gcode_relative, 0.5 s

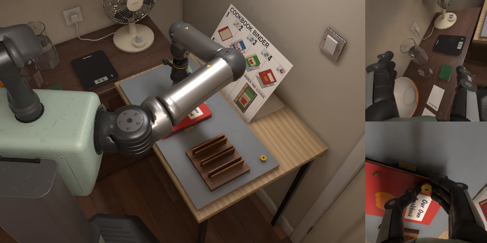R 538 -330 67, 0 0 -100, 82 -57 0, 20, tips 0 -19 145, 23 15 146, 0 19 147, -23 16 146. L 517 291 287, 79 -19 -58, -50 -75 -43, 126, tips 0 76 145, 23 -74 147, 0 -74 147, -23 -74 147. Base. Camera -448 -402 1195, 59 4 -81, 6 -100 0

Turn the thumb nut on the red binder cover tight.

T1 G91 G1 X0.4 Y0.1 Z1.2 A0.1 B0.2 C5.1 S21.8
T1 M100 (thumb) 0.0 -3.6 1.0
T1 M100 (index) 0.0 1.6 -0.1
T1 M100 (middle) 0.0 4.4 0.9
